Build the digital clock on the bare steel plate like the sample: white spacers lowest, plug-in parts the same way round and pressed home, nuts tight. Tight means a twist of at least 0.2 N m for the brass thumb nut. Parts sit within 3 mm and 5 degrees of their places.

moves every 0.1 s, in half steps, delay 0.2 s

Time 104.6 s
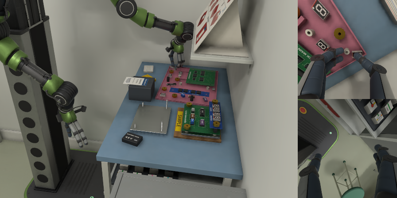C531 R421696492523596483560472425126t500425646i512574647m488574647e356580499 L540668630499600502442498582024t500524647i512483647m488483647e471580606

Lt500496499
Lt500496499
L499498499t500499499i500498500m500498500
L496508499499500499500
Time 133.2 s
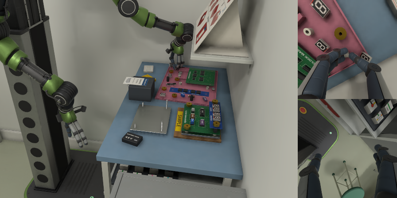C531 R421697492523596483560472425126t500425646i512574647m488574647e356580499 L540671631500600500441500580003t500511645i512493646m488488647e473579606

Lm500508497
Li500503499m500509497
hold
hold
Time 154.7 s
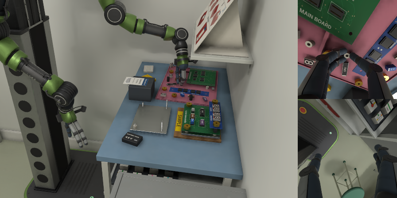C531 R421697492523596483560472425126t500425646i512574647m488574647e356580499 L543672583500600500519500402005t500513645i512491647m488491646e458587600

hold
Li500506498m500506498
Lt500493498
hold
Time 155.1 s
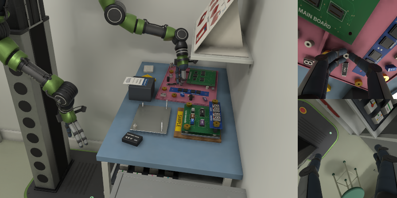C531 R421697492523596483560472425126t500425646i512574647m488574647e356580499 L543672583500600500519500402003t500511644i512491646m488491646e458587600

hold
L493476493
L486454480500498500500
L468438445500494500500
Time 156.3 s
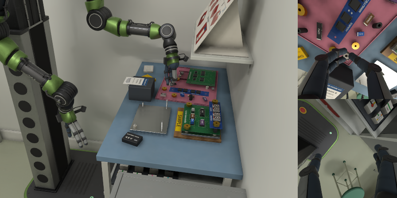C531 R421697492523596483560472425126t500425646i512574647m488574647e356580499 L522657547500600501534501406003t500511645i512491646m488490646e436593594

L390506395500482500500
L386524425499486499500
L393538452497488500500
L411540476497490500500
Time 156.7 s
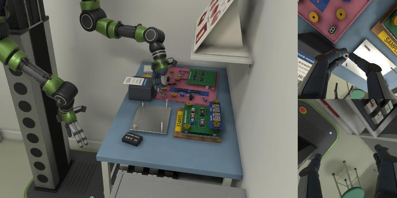C531 R421697492523596483560472425126t500425646i512574647m488574647e356580499 L505657528500600502544501410003t500511645i512491646m488490646e428594594

L434534487
L462520496499496501500
L482510499
hold
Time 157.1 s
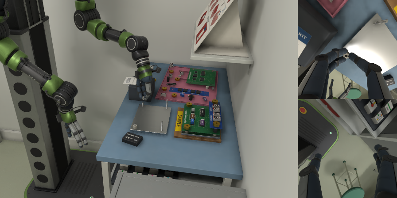C531 R421697492524596483560472425126t500425646i512574647m488574647e356580499 L493662525500600501547501412003t500511645i512491646m488490646e422594599

hold
hold
hold
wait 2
L501500501
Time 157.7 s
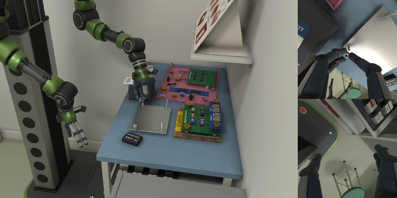C531 R421697492524596483560472425126t500425646i512574647m488574647e356580499 L492663525499600500548501412003t500511645i512491646m488490646e422594599

hold
L501500501
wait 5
L503500500
L506504497504500501500
L510506496507500501500
L511506494511500503500
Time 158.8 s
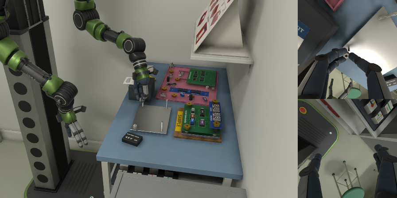C531 R421697492524596483560472425126t500425646i512574647m488574647e356580499 L492663525499600500548501412003t500511645i512491646m488490646e422594598

L508506497
L506508500
L501508501
L500510500
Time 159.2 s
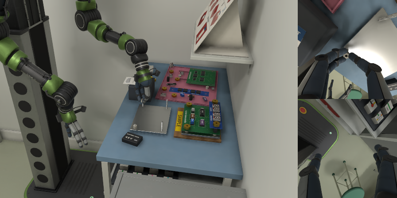C531 R421697492523596483560472425126t500425646i512574647m488574647e356580499 L494665524498600506548506412003t500511645i512491646m488490646e425594595

L500508500
L500510500
L499508501
hold
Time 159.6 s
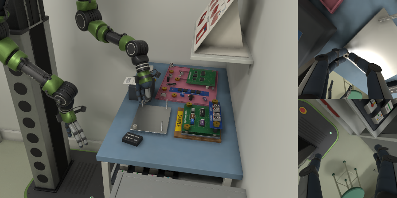C531 R421697492524596483560472425126t500425646i512574647m488574647e356580499 L494666524498600506548506412003t500511645i512491646m488490646e426594595

hold
hold
L499512501501500501500
L499522501
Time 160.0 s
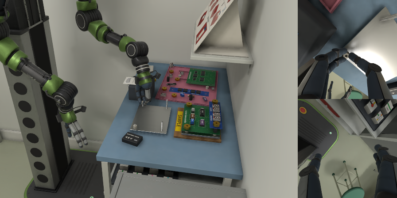C531 R421697492523596483560472425126t500425646i512574647m488574647e356580499 L494667524498600506548506412003t500511645i512491646m488490646e426594595

L500522500
hold
hold
hold
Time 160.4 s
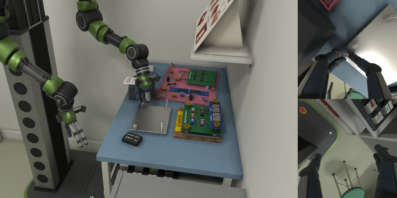C531 R421697492523596483560472425126t500425646i512574647m488574647e356580499 L494670524497600506548507412003t500511645i512491646m488490646e427594594

Lt500495498i500505498m500504498
Lt500498499i500502499m500502499
L500498500t500501500i500499500m500499500
L500494500t500502500i500498500m500498500
L500474500t500503500i500497500m500497500
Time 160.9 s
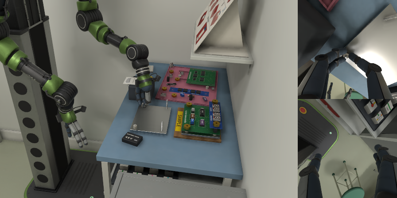C531 R421697492524596483560472425126t500425646i512574647m488574647e356580499 L494670524497600506548507412004t500511645i512490647m488490646e427594594

L500452503t500504500i500496500m500496500
L506434508500498500500t500507500i500493500m500493500
L516426518500494500500t500505500
L538420544500486500500
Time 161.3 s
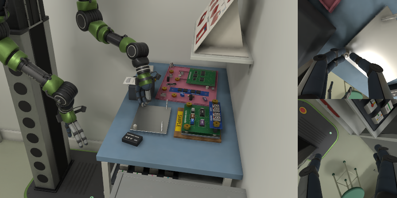C531 R421697492523596483560472425126t500425646i512574647m488574647e356580499 L494665524497600506548507412012t500515645i512486647m488486646e426594595

L559418574499478499500
L578438603500472497500
L586466623499470496500
L586496635499470496500
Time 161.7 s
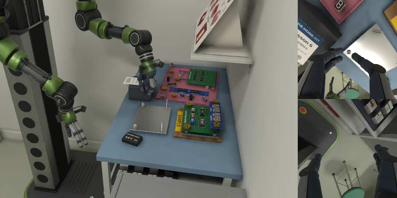C531 R421697492524596483560472425126t500425646i512574647m488574647e356580499 L503651535497600505557506418021t500519645i512482647m488481646e425594597

L585514639497472497500
L580528640499472499500
L577536640500472497500
L576538639500470497500
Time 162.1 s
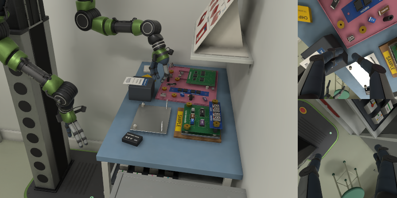C531 R421697492524596483560472425126t500425646i512574647m488574647e356580499 L518652557498600503570504429021t500519645i512482647m488481646e425594598

L576540639499470496500
L575540640499470496500
L573540639499472496500
L569538629500474497500
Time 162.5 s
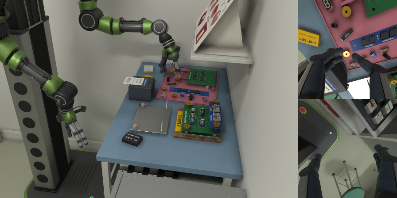C531 R421697492524596483560472425126t500425646i512574647m488574647e356580499 L529657578498600501580502440021t500519645i512481647m488481646e431594599

L561532615499476499500
L548526591500482500500
L534518565501486499500
L520510537501492499500
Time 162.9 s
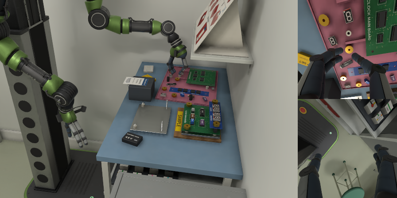C531 R421697492523596483560472425126t500425646i512574647m488574647e356580499 L540664599499600500588501453021t500519645i512481647m488481646e442592602

hold
hold
hold
L497498500
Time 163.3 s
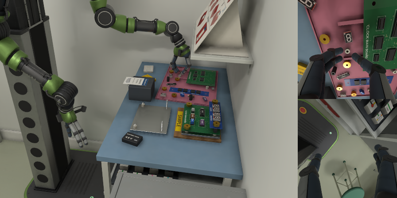C531 R421697492523596483560472425126t500425646i512574647m488574647e356580499 L544666606499600500591501458021t500519645i512481647m488481646e445591603

hold
hold
L497498500
hold
hold
L499498499
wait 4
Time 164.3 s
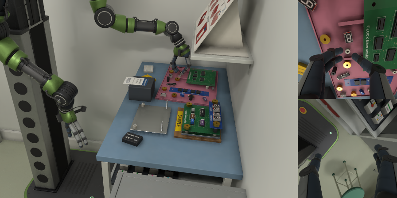C531 R421697492523596483560472425126t500425646i512574647m488574647e356580499 L544666606500600500591501458021t500519645i512481647m488481646e444591603

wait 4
L499508499t500499500i500502500m500501500
L500518497t500496499i500504499m500504499
L500526497499500499500t500499500i500501500m500501500
L501528499t500497499i500503499m500503499
L500526500t500500501i500501500m500501500
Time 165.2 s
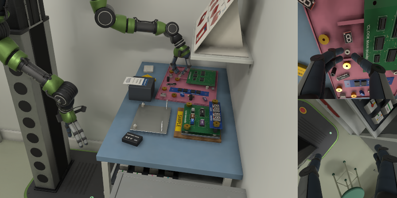C531 R421697492523596483560472425126t500425646i512574647m488574647e356580499 L544669605500600500590500457017t500517645i512484646m488483646e445591603

L500518500t500501501i500499501m500500501
L499510499i500499501m500499501
Li500499500
hold
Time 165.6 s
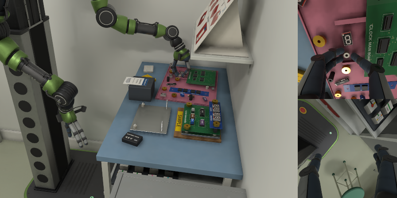C531 R421697492523596483560472425126t500425646i512574647m488574647e356580499 L544672606500600500591500458017t500518645i512484647m488483647e446591603

hold
Lt500498500i500501500m500502500
Lt500495500i500505500m500505500
Lm500505500
Lt500495500i500505500m500505500
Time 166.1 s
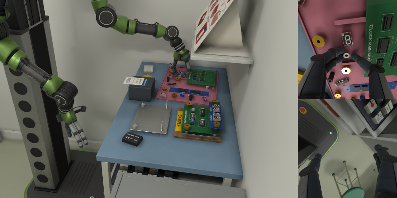C531 R421697492523596483560472425126t500425646i512574647m488574647e356580499 L544672605500600500591500458012t500515645i512486647m488486647e446591603

Lt500495500i500505500m500505500
Lt500495500i500505500m500505500
Lt500499499i500501499m500501499
Lt500496498i500503498m500503498
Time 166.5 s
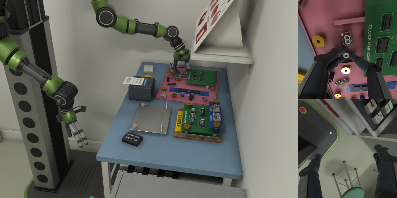C531 R421697492523596483560472425126t500425646i512574647m488574647e356580499 L544672605500600500591500458005t500512646i512489647m488489647e446591603

Lt500493496i500505497m500505497
Lt500491496i500506497m500507497
Lt500492497i500506498
hold
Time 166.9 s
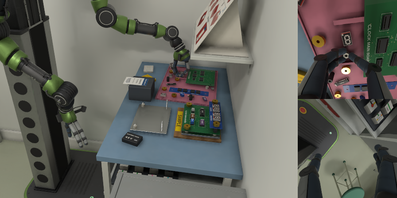C531 R421697492523596483560472425126t500425646i512574647m488574647e356580499 L544672605500600500591500458003t500511645i512490646m488490646e446591603

hold
L496478493
L492458480500504500500
L483444443500510500500
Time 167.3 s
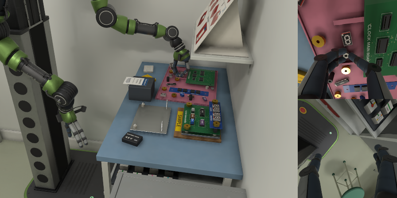C531 R421697492523596483560472425126t500425646i512574647m488574647e356580499 L544670605500600500591500458003t500510645i512490646m488490646e446591603

L471448405500516500500
L464458375501522499500
L458470364500524500500
L458476361500524500500
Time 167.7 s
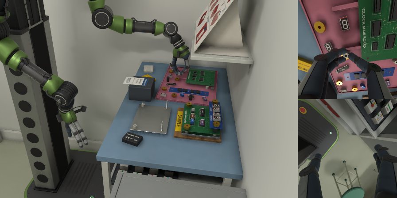C531 R421697492523596483560472425126t500425646i512574647m488574647e356580499 L540663592500600500587500451003t500510645i512490646m488490646e440592600

L456482360499524501500
L458482358500524500500
L456482360500526500500
L456482360499526499500
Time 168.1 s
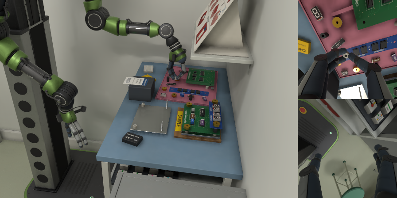C531 R421697492523596483560472425126t500425646i512574647m488574647e356580499 L534659569500600501579500439003t500510645i512490646m488490646e436593597

L458482361497524500500
L459484360497524500500
L459486363499524501500
L461490373499524501500
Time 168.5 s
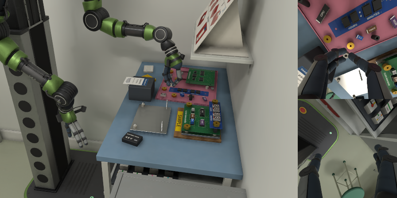C531 R421697492523596483560472425126t500425646i512574647m488574647e356580499 L526656542501600501568500427003t500510645i512490646m488490646e436593593

L463494387499520501500
L471500411499516501500
L478502435499512499500
L486504463
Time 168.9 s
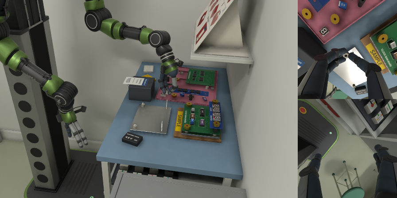C531 R421697492523596483560472425126t500425646i512574647m488574647e356580499 L521656524500600501560500420003t500510645i512490646m488490646e439592587

hold
hold
L499498501499500501500
hold
